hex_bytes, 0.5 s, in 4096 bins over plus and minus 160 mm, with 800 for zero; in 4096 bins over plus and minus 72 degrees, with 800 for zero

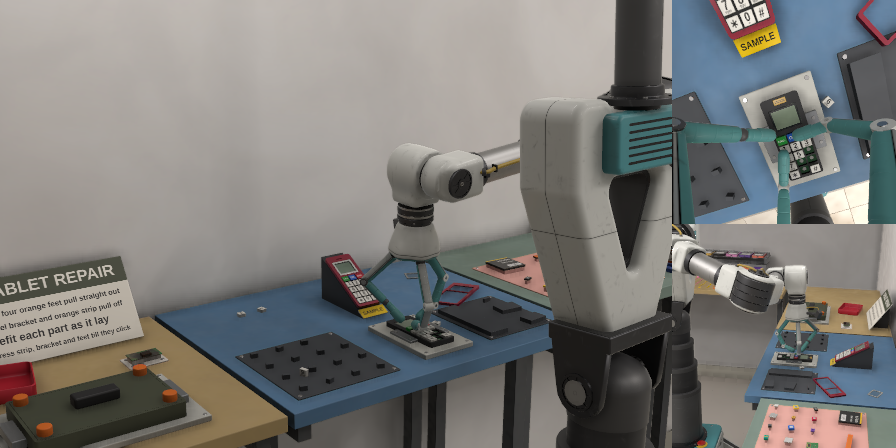R 124 603 1510, -1 100 6, 96 3 -27, 24, tips 0 -18 168, 16 9 168, -16 9 167. Base. Camera 608, 0 26 97, 100 1 0

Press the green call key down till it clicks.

7F28058087F77F57FFDD5800800800800800800800800800800800800
